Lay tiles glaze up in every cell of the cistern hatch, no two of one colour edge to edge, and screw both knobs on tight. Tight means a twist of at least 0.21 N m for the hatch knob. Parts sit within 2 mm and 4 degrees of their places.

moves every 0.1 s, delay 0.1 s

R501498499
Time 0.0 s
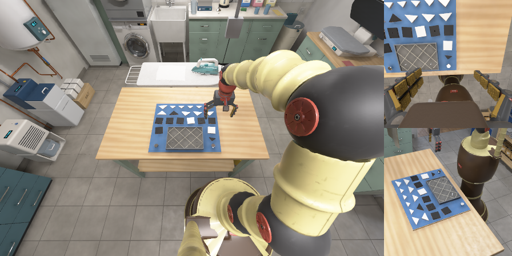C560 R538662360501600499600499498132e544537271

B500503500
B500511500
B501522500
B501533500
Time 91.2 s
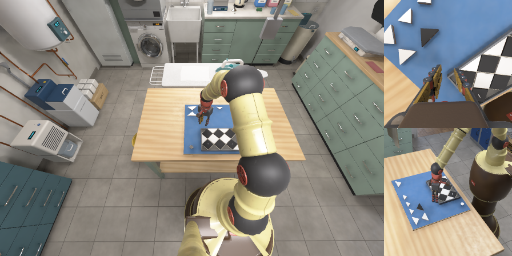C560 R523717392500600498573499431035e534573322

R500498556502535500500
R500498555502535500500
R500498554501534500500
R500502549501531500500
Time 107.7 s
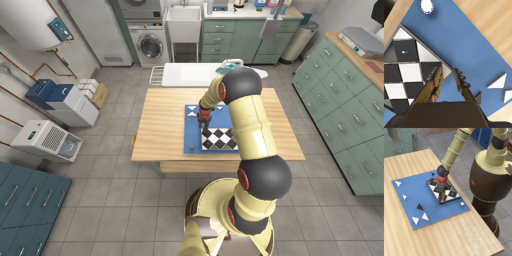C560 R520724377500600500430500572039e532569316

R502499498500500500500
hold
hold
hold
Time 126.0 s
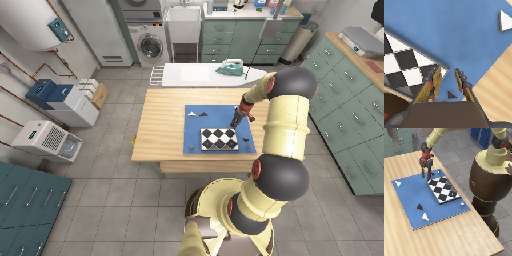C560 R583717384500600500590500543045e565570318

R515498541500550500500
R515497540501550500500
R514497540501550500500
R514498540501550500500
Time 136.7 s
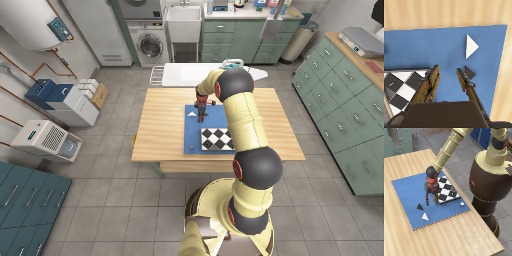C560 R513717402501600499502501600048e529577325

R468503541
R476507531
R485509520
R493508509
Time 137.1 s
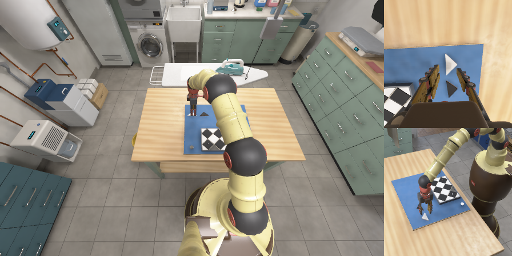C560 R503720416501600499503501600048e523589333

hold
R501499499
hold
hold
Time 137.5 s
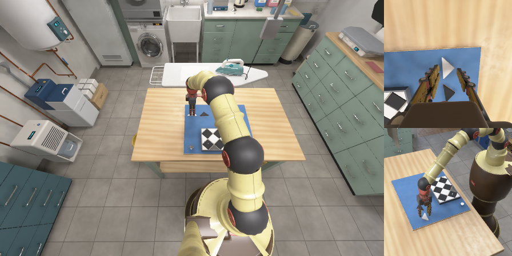C560 R502721417501600500503500600048e523590334

hold
hold
hold
R502498499
hold
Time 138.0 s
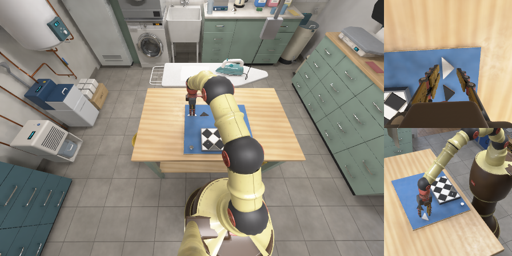C560 R502722417500600500503500600048e523590334

hold
hold
R501505499
R501512500
R501515499
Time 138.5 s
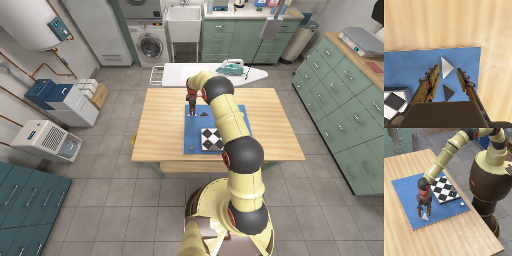C560 R502723418500600500503500600048e523592335

R501511499
R501506499
R501502499500500500487
hold
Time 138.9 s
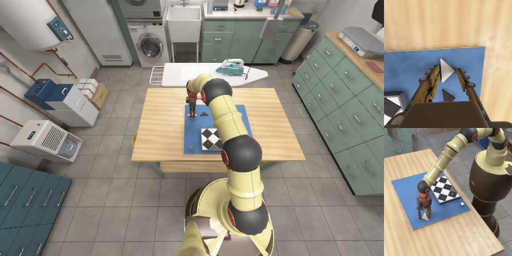C560 R502728417500600499503501600048e523594336

hold
hold
hold
hold
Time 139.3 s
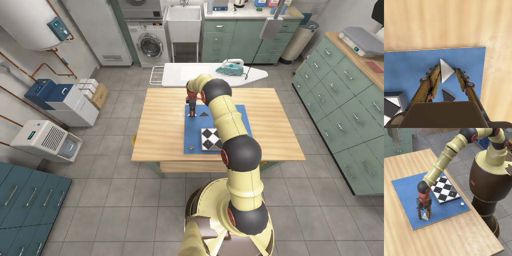C560 R502728418501600499503501600039e522594336

R501496499
R501487499
R502477497501500500495
R506470489
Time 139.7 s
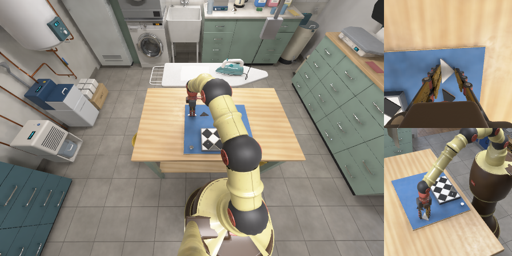C560 R502726417501600499503501600038e523591334

R512471477
R520480462
R527492448
R530499441499499500500
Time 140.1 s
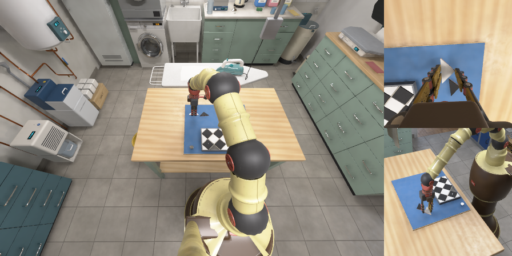C560 R508717406500600501503499600038e527577325

R531499441
R530499442
R530499441
R530499441
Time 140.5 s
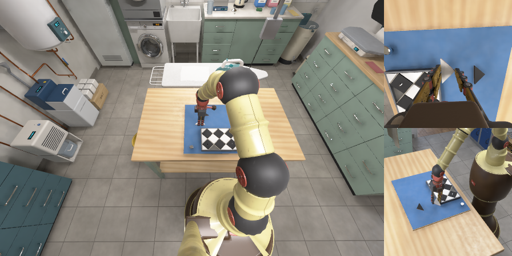C560 R519717383500600501502499600038e533566313

R531498441
R531499441
R530499442
R527502447
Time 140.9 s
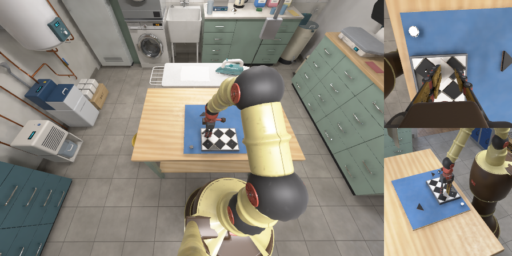C560 R531717358500600501502499600038e539558300

R523504456
R517507469
R510508482
R505505492
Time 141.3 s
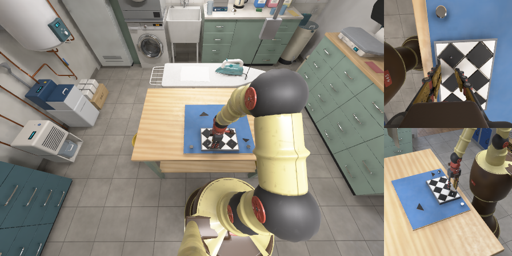C560 R538719343500600500502500600038e542556296

R502501497
R501498499
hold
R501499499
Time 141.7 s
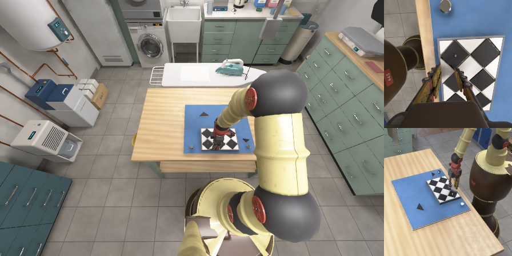C560 R539721341500600500502500600038e542556296

R501502500
R501505501
R501505501
R501503499
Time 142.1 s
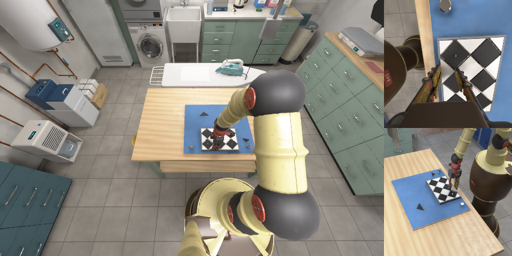C560 R539722342500600500502500600038e542558298

R501500497
R501499496
R501499497
hold
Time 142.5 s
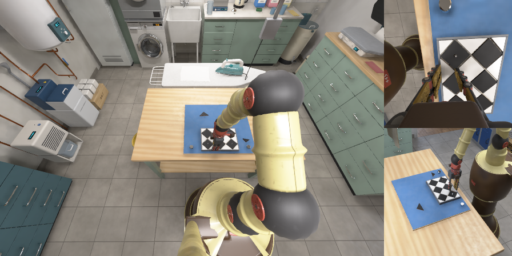C560 R539723341500600500502500600038e542558298

hold
R501499498500500500514
R501499498500500500506
hold
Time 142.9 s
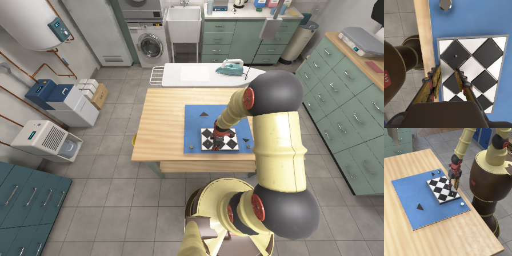C560 R539723341501600500501500600038e542558298

hold
hold
hold
hold
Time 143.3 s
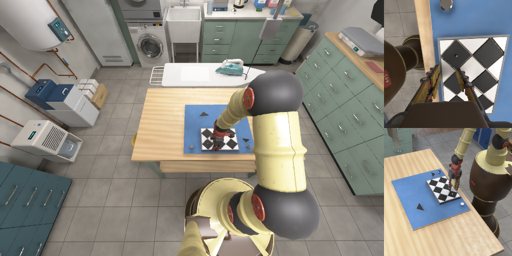C560 R539723341501600500502500600044e542558298

hold
R501491499
R499485499500499500496
R491483499500495500500
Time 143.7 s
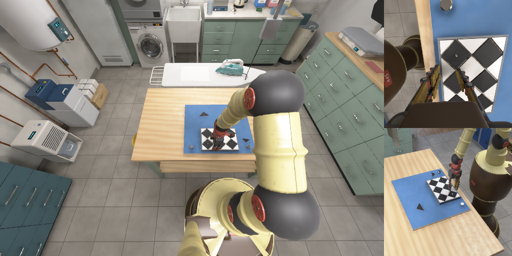C560 R539721341501600500501500600044e542556295

R480486499500489500500
R463491501500480501506
R450496501500472501515
R443499500499468501500
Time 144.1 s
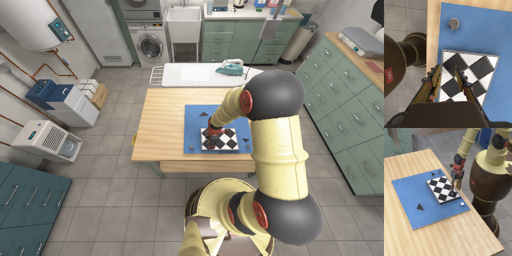C560 R525717342501600500475500597040e535555294

R443499500500468501500
R448501500500471501500
R457502499500476501503
R470505499500483502494
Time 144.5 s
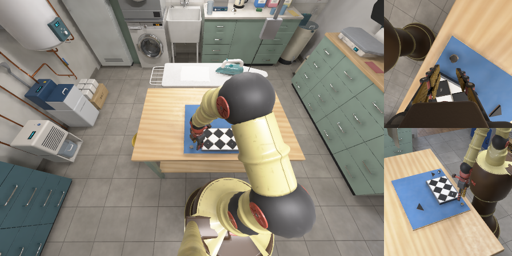C560 R504718342502600500439501579053e524557295

R483505500500490502500
R493503499
R499500499500499501500
hold
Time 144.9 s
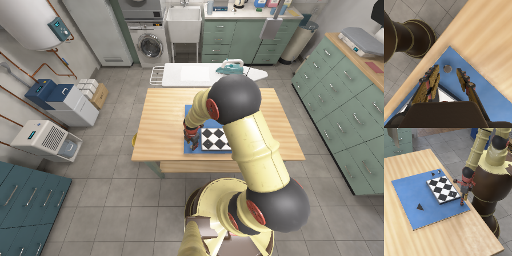C560 R499720342501600500432501573040e521559296

hold
hold
hold
R502506499
R502512498
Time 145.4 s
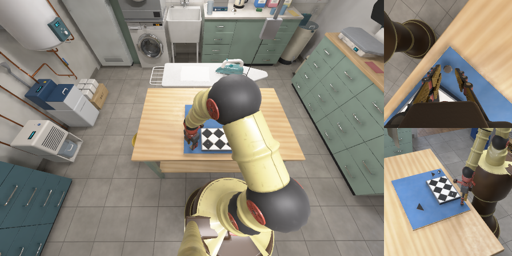C560 R499720343500600500432500573040e521559296

R502515498
R501511500
R501506499
R501502498500500500477
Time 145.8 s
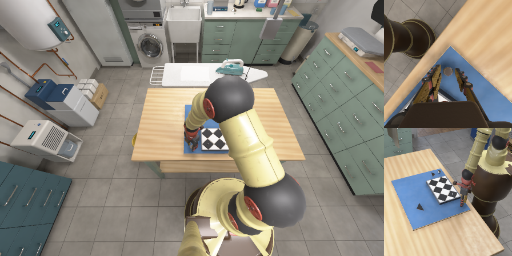C560 R500726342500600500432501573040e520563300

R501500498
hold
hold
hold
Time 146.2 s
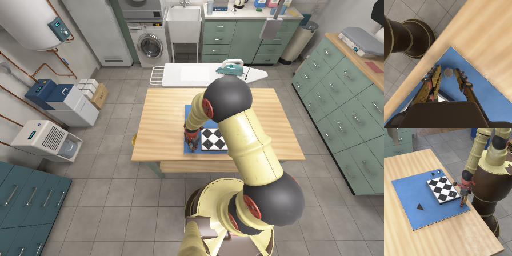C560 R500727342501600499432501573039e520563300

hold
hold
hold
hold
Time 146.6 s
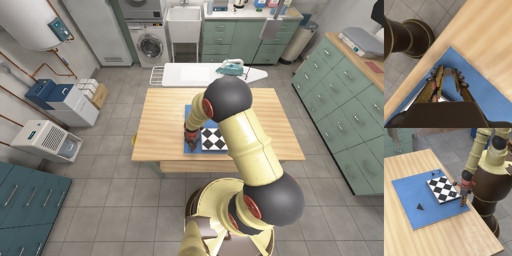C560 R500727342501600499432501573026e520563300

hold
R501497499
R501488499
R503477499500499501500
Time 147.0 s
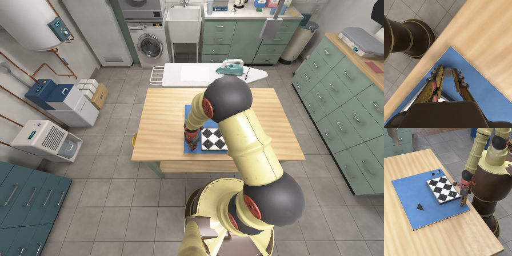C560 R500726342501600499432501573026e520562299

R511469501500493501500
R523469503500486500500
R539480507500475499500
R552492509500467499500
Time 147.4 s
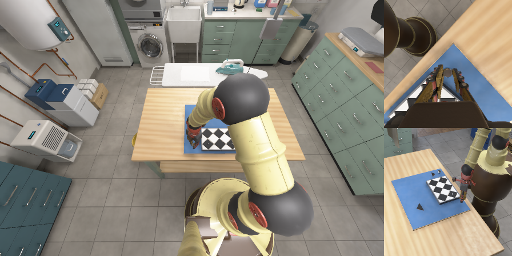C560 R506715343500600500422500563026e528555293

R554501509500465499500
R547503508500469499500
R532503505500478499500
R519503502501487499500
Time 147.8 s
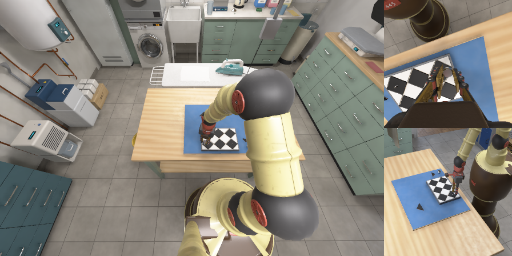C560 R525716346499600499402499521026e536555295

R509501500501494499500
hold
hold
hold
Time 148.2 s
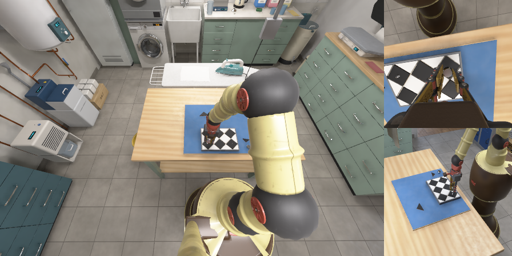C560 R529716347500600500401500514026e537555296

R501502499
R500504499
R500504499
R501503499
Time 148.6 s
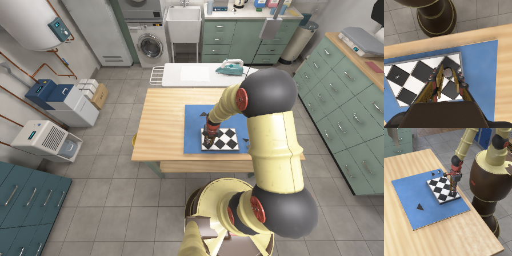C560 R528718347500600500401500514026e537557297

R501503499
R501503499
hold
hold
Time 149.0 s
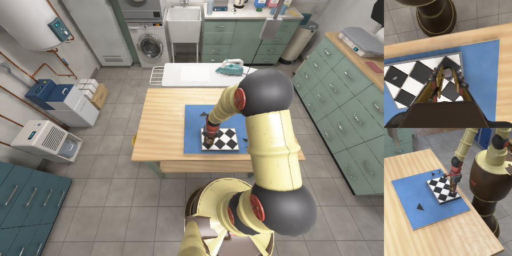C560 R528720347500600500401500514026e536558298

R501498499500500500500
hold
hold
R501499499500524500500
R502499499500549500500
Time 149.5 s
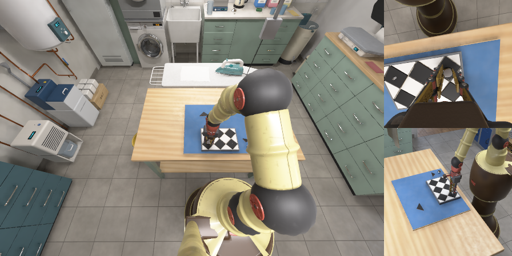C560 R528720347500600499401500516026e537558298

R502499499500560500500
R502499499500561500500
R502499499500561500500
R501499499500561500500
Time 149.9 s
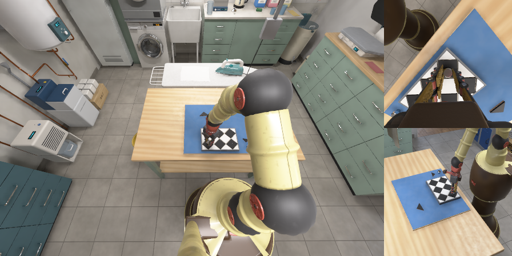C560 R529720347500600500447501585026e537558298

R501499499500561500500
R501499499500561500500
R501499499500561500500
R501499499500561500500
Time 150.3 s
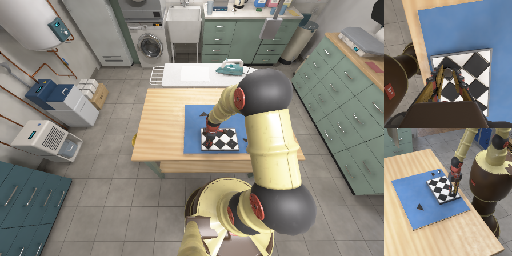C560 R529720347500600499531500595026e537558299

R501499499500561500500
R501499499500561500500
R501499499500561500500
R501499499500561500500
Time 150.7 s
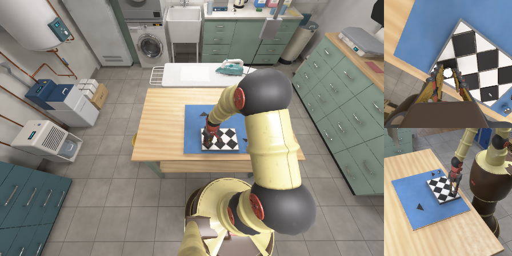C560 R529720347500600499593500537026e537558299

R501499499500561500500
R501499499500561500500
R501499499500561500500
R501499499500561500500
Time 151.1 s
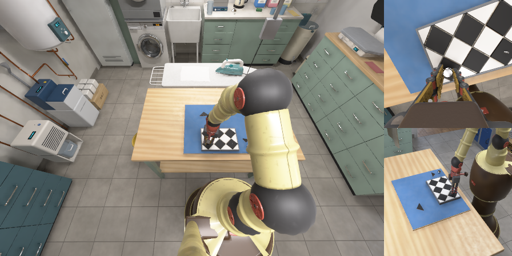C560 R529720347500600499588500452026e537558299

R501499499500561500500
R501499499500561500500
R501499499500561500500
R501499499500561500500
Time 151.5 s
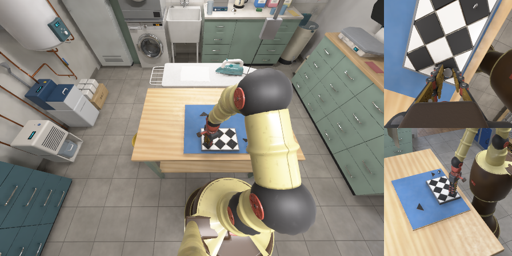C560 R528720347500600500520500402026e537558299

R501499499500561500500
R501499499500561500500
R501499499500561500500
R501499499500557500500
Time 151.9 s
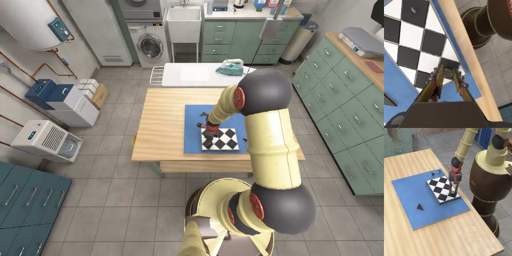C560 R528720347500600500437500422026e537558299

R501499499500537500500
hold
hold
R501499499500500500500
